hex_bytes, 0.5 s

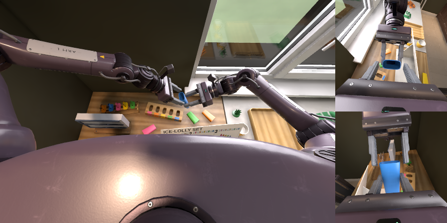R 88 537 294, -90 41 -14, -11 10 99, 46. L 57 498 296, 73 68 1, 11 -10 -99, 68. Base. Head 0 66. Camera 848, 0 92 40, 100 0 0

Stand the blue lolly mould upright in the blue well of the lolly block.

7FD8017FB800800800AC58057FD8CD7EB807801E7A800800800800800
